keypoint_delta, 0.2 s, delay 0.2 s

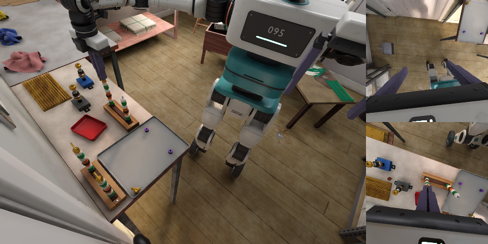R -277 468 568, 0 100 0, 84 0 -55, 3. L 338 274 294, 0 100 0, -87 0 49, 128. Base. Camera 667, 6 79 61, 100 -8 0

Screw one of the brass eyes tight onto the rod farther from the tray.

R500500500511500503490500496 L500500500
